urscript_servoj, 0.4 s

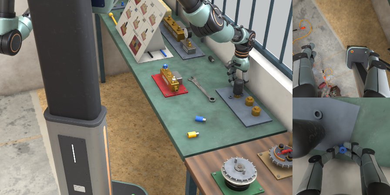R joints 14 33 42 36 -64 -74, 398 -550 27, 0 0 -100, 68 74 0, 10, tips 0 -13 146, 12 14 147, -12 15 147. L joints -26 5 129 0 -89 92, 332 269 195, 25 8 -97, -1 -100 -8, 126, tips 0 75 145, 12 -74 147, -12 -74 147. Torso joints 931. Base. Camera -1138 -524 1043, 78 20 -59, 24 -97 -1
servoj([0.2448, 0.5723, 0.7256, 0.6284, -1.1087, -1.2977]) # right
rq_move(234) # right
set_thumb([0.000, -0.013, 0.146]) # right
set_index([0.012, 0.014, 0.147]) # right
set_middle([-0.012, 0.015, 0.147]) # right
servoj([-0.4454, 0.0953, 2.2478, -0.0031, -1.5549, 1.5998]) # left
rq_move(0) # left
set_thumb([0.000, 0.075, 0.145]) # left
set_index([0.012, -0.074, 0.147]) # left
set_middle([-0.012, -0.074, 0.147]) # left
set_torso([0.931])
set_base([0.000, 0.000, 0.0000])

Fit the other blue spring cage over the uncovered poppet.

servoj([0.1552, 0.6238, 0.9230, 0.6672, -1.2055, -1.2147]) # right
rq_move(255) # right
set_thumb([0.000, -0.007, 0.144]) # right
set_index([0.012, 0.011, 0.146]) # right
set_middle([-0.012, 0.010, 0.146]) # right
servoj([-0.4465, 0.0953, 2.2486, -0.0032, -1.5544, 1.5999]) # left
set_base([0.000, 0.000, 0.0006])
